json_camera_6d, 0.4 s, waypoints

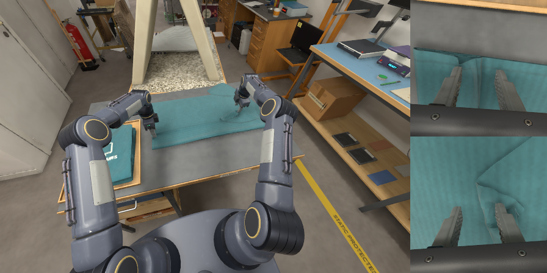R 203 -182 962, -6 41 91, 25 89 -38, 42. L -279 -24 847, 1 65 76, -26 -73 63, 42. Base. Head -15 52. Camera 1510, 0 -61 -79
{"right": {"position": [0.203, -0.182, 0.962], "rotation": [0.967, -0.204, 0.155, 0.249, 0.890, -0.381], "gripper": 0.042}, "left": {"position": [-0.279, -0.024, 0.847], "rotation": [-0.967, 0.200, -0.158, -0.255, -0.734, 0.629], "gripper": 0.042}, "base": [0.000, 0.000, 0.000], "head": [-0.260, 0.908]}

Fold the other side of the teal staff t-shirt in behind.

{"right": {"position": [0.204, -0.212, 0.933], "rotation": [0.966, -0.203, 0.158, 0.247, 0.901, -0.357], "gripper": 0.042}, "left": {"position": [-0.280, -0.055, 0.819], "rotation": [-0.967, 0.202, -0.156, -0.255, -0.764, 0.592], "gripper": 0.042}, "base": [0.000, 0.000, 0.000], "head": [-0.259, 0.908]}
